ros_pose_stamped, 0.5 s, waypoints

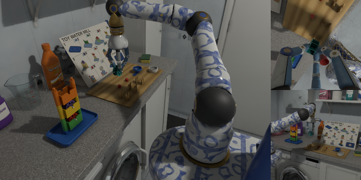R 482 -203 186, 0 0 -100, -100 5 0, 15, tips 0 -30 147, 7 5 145, -7 5 145. Base. Camera 74 485 559, 37 -76 -54, -91 -42 -2
pose: {position: {x: 0.4824, y: -0.2032, z: 0.1862}, orientation: {x: 0.687, y: -0.726, z: -0.001, w: 0.003}}
gripper: {position: 0.0154}
thumb: {thumb_x: 0.0000, thumb_y: -0.0298, thumb_z: 0.1465}
index: {index_x: 0.0067, index_y: 0.0053, index_z: 0.1450}
middle: {middle_x: -0.0068, middle_y: 0.0054, middle_z: 0.1450}
base: {forward: 0.0000, left: 0.0000, turn_left: 0.000}

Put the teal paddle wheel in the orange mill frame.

pose: {position: {x: 0.5204, y: -0.0974, z: 0.2433}, orientation: {x: 0.687, y: -0.726, z: -0.003, w: 0.001}}
gripper: {position: 0.0005}
thumb: {thumb_x: 0.0000, thumb_y: -0.0195, thumb_z: 0.1430}
index: {index_x: 0.0027, index_y: -0.0017, index_z: 0.1420}
middle: {middle_x: -0.0028, middle_y: -0.0026, middle_z: 0.1420}
base: {forward: 0.0002, left: 0.0002, turn_left: 0.000}
